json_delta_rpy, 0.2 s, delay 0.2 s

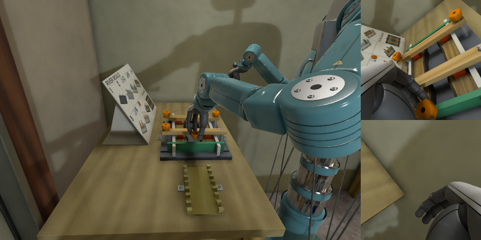R 428 -276 148, 1 -1 -100, 69 -73 1, 47, tips 15 15 124, 21 78 125, 4 78 126. L 417 247 106, 0 1 -100, -78 62 1, 27, tips 15 -25 124, 21 -67 125, 4 -66 125. Base. Camera 186 809 431, 42 -81 -41, -88 -47 2

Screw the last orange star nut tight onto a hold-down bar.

{"right": {"grip": 0.50}, "left": {"position": {"x": -17.9, "y": -40.6, "z": 7.5}, "rotation": {"roll": 0.3, "pitch": -0.2, "yaw": -6.8}, "grip": 0.12}}
